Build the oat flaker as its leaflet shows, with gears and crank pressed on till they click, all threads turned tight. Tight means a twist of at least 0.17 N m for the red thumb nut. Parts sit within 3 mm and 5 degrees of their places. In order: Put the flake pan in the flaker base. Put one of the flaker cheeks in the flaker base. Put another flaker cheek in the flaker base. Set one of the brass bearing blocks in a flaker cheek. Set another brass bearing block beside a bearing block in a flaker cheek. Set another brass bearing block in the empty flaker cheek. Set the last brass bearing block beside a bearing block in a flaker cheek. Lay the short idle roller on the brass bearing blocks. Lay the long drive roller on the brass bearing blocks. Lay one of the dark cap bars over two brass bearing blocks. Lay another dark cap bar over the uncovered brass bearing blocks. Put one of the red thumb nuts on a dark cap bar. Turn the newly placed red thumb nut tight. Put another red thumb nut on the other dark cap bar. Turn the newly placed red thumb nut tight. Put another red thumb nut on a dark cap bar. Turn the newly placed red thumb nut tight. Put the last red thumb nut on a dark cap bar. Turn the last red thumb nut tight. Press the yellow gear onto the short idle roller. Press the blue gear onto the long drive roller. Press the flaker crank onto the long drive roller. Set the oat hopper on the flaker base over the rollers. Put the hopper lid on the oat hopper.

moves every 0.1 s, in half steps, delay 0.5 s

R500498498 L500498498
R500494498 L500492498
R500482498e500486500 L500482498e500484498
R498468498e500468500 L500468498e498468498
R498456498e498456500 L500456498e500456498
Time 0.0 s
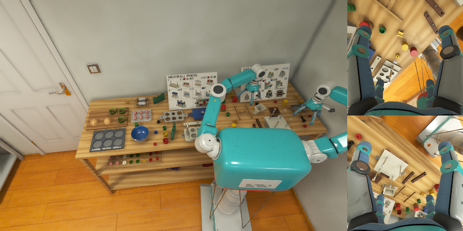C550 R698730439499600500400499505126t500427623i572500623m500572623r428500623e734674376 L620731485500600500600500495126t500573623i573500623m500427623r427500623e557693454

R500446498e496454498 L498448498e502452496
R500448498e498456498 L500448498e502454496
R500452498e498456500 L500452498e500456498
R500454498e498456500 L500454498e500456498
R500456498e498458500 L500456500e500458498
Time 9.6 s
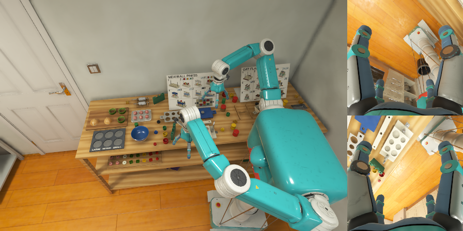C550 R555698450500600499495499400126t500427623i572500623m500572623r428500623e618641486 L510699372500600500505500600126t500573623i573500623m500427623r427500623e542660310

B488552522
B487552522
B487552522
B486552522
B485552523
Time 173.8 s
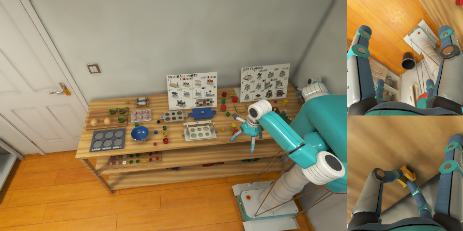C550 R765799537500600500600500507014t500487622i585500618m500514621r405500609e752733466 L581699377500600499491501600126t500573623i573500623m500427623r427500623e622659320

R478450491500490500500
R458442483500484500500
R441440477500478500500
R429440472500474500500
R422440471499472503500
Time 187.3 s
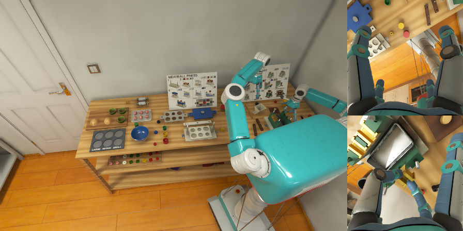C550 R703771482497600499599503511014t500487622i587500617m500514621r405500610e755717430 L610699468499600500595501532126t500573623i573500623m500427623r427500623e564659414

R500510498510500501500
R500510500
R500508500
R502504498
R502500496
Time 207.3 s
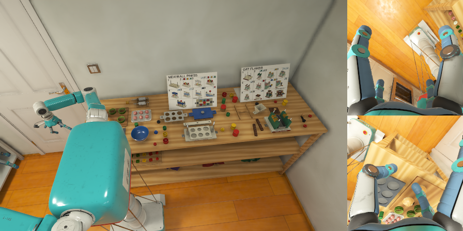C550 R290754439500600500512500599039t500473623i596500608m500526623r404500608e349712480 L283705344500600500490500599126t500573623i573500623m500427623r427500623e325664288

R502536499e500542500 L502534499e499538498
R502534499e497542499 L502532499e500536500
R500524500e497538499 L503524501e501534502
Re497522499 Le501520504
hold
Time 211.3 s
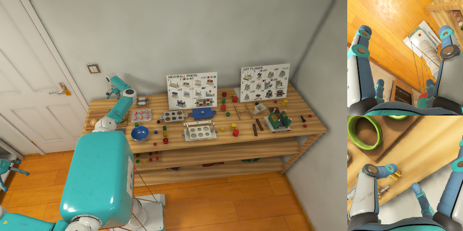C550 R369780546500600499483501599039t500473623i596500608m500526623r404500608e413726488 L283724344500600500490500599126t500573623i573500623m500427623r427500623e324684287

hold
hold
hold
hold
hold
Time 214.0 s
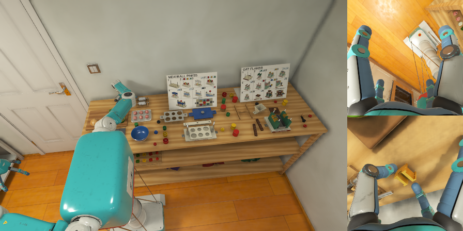C550 R380799549517599504475500597039t500473623i596500608m500526623r404500608e410733487 L283724344500600500490500599126t500573623i573500623m500427623r427500623e324684287

Rt500504500m500495500
Rt500504500m500495500
Rt500505500m500495500
Rm500495500
Rt500505500m500495500
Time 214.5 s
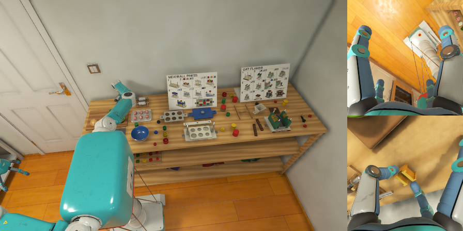C550 R380799549517599504475500597031t500478623i596500608m500522623r404500608e410733487 L283724344500600500490500599126t500573623i573500623m500427623r427500623e324684287

Rt500502499i500500501m500495498
Rt500507496i497500503m500489494r504500503
Rt500511494i495500504m500483490r505500504
Rt500511494i493500505r505500504
R500498500t500509495i493500506m500487493r505500504
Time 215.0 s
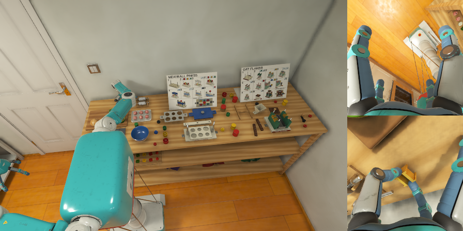C550 R380799549517599504475500597020t500483623i596500608m500517624r404500608e410733487 L283724344500600500490500599126t500573623i573500623m500427623r427500623e324684287

Rt500504498i495500504m500493497r505500504
Rr505500504
Rr506500504
Ri503500498r495500496
Rr496500497
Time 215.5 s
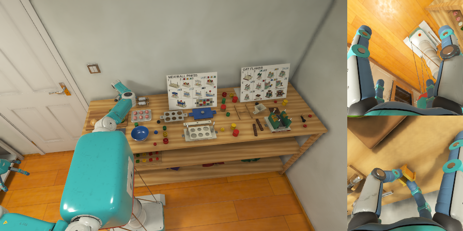C550 R380799549517599504475500597013t500486622i589500614m500513622r408500612e410733487 L283724344500600500490500599126t500573623i573500623m500427623r427500623e324684287

Rr494500496
Ri503500498r495500496
Ri503500498
Rr497500498
Ri503500498
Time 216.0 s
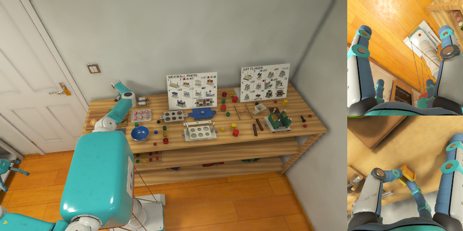C550 R380799549517599504475500597014t500486622i587500616m500513622r412500615e410733487 L283724344500600500490500599126t500573623i573500623m500427623r427500623e324684287

hold
hold
hold
R500494500 L500494500
R500484500e497488499 L500482500e500482500
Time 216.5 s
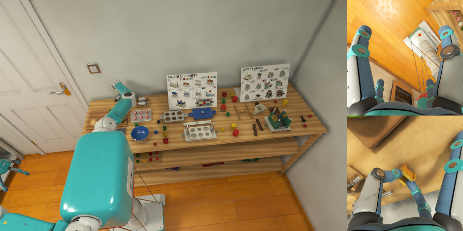C550 R379799549517599504475500597014t500486622i591500613m500513622r407500611e410733487 L283724344500600500490500599126t500573623i573500623m500427623r427500623e324684287

R502468499e497478499 L503466501e502466499
R502454499e499470498 L502454499e502456499
R502444499e501466497 L502446499e503454503
R500442500e499464498 L502444499e503452503
R502450499e499464498 L502450499e503454501
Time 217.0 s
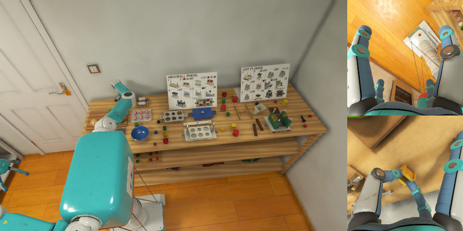C550 R379798549517599504475500597014t500486622i591500613m500513622r405500609e410733487 L283724344500600500490500599126t500573623i573500623m500427623r427500623e324684287

R502456499e497466499 L500456500e501458502
R502458499e497466499 L500456500e500458500
R502456499e497466499 L500456500e500458500
R500460500e495470498 L502462499e499460498
R499474498e492480496 L502474499e497470497
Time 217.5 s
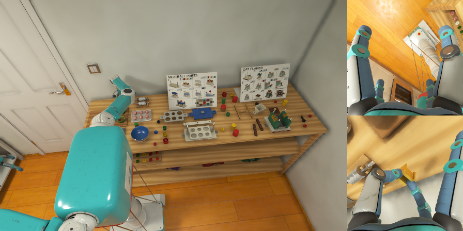C550 R379785549516599504475500597014t500486622i591500613m500513622r405500609e410724487 L283710344500600500490500599126t500573623i573500623m500427623r427500623e325672288

Re497496497
hold
hold
hold
hold
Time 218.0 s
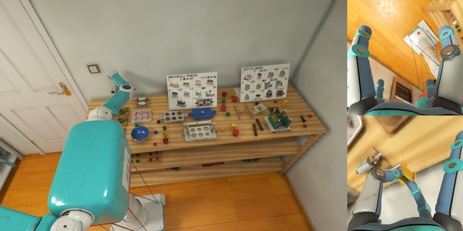C550 R379774549516599505475500597014t500486622i591500613m500513622r405500609e409715486 L283700344500600500490500599126t500573623i573500623m500427623r427500623e325661288

R500486500
R498476501
R489468493500498500500
R477466483498494501500
R460468469496488501500
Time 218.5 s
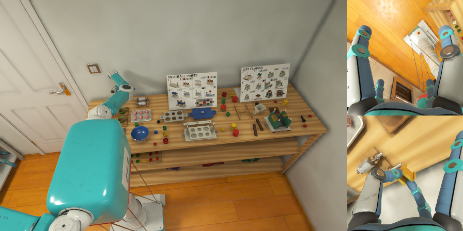C550 R380774549516599505475500597014t500486622i591500613m500513622r405500609e409714485 L283699344500600500490500599126t500573623i573500623m500427623r427500623e325659288

R441474459497484503500
R427480449495480504500
R421486443495478504500
R418486441495476504500
R418488441495476504500
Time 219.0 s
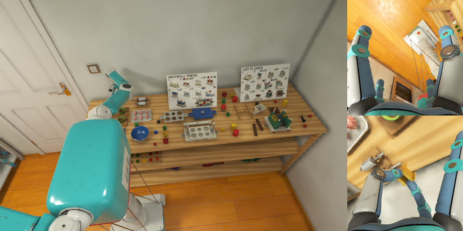C550 R376767547516599504472500596014t500486622i591500613m500513622r405500609e410712486 L283699344500600500490500599126t500573623i573500623m500427623r427500623e325659288

R417486442495478504500e468494507
R417486442496478506500e466480512
R418488441496476506500e463488509
R418488441495476504500e455498505
R418486441497478503500
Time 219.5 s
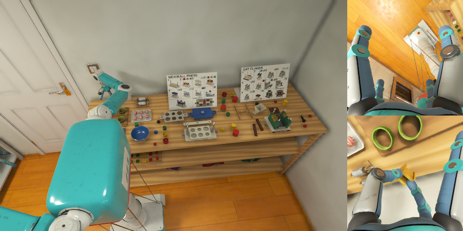C550 R355763532512599503453503588014t500486622i591500613m500513622r405500609e407714486 L283699344500600500490500599126t500573623i573500623m500427623r427500623e325659288

R418486441498478505500
R416486440496476506500e443494501
R418488439496476506500e444480502
R418486441498478505500
R421488443498478505500
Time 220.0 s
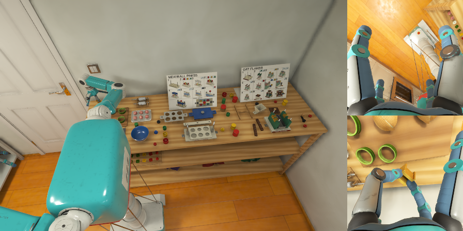C550 R332760516508600502435504576014t500486622i591500613m500513622r405500609e396712488 L283699344500600500490500599126t500573623i573500623m500427623r427500623e325659288

R427488447498478505500
R435490453498482505500
R452490466498486505500
R471492478499490503500
R488496489
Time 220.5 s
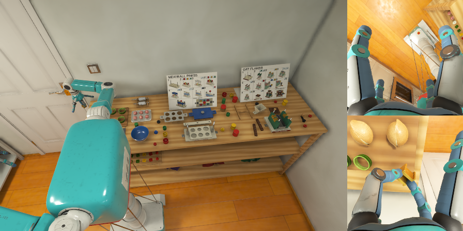C550 R309757500504600501420503559014t500486622i591500613m500513622r405500609e380710489 L283699344500600500490500599126t500573623i573500623m500427623r427500623e325659288

L503498501
hold
hold
hold
B497500499
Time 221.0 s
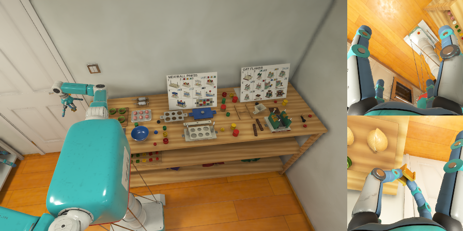C550 R295756490501600500412501548014t500486622i591500613m500513622r405500609e367711486 L283699344500600500490500599126t500573623i573500623m500427623r427500623e325659287

B491500498
B485500495
B479500493
B473500491
B467500489
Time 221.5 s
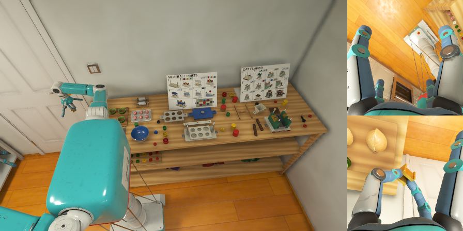C550 R295756490501600500412501548014t500486622i591500613m500513622r405500609e366712485 L283699344500600500490500599126t500573623i573500623m500427623r427500623e325659288

B462500487
B456500486
B451499484
B447499482
B443500477
